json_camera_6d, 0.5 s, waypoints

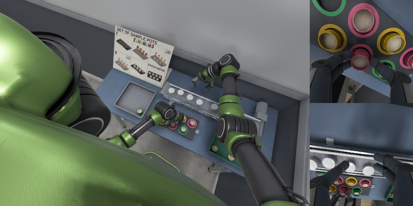R 281 -101 904, 0 43 90, 97 20 -10, 50, tips 0 -34 145, 12 33 147, -12 33 147. L 115 128 916, 0 42 91, 100 -3 2, 32, tips 0 24 145, 12 -25 146, -12 -25 146. Base. Camera 928, 0 -42 -91
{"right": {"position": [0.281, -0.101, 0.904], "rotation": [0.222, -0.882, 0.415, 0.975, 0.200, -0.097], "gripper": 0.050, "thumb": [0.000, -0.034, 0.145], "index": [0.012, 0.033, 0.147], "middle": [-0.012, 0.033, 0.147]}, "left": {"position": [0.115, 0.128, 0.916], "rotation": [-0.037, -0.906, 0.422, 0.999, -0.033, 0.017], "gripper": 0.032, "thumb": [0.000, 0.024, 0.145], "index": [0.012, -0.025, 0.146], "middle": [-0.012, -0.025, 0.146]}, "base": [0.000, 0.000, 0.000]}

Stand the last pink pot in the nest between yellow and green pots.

{"right": {"position": [0.281, -0.101, 0.904], "rotation": [0.222, -0.882, 0.415, 0.975, 0.201, -0.096], "gripper": 0.050, "thumb": [0.000, -0.035, 0.146], "index": [0.012, 0.033, 0.147], "middle": [-0.012, 0.033, 0.147]}, "left": {"position": [0.115, 0.133, 0.926], "rotation": [-0.037, -0.906, 0.421, 0.999, -0.034, 0.016], "gripper": 0.017, "thumb": [0.000, 0.013, 0.142], "index": [0.012, -0.014, 0.144], "middle": [-0.012, -0.015, 0.144]}, "base": [0.000, 0.000, 0.000]}
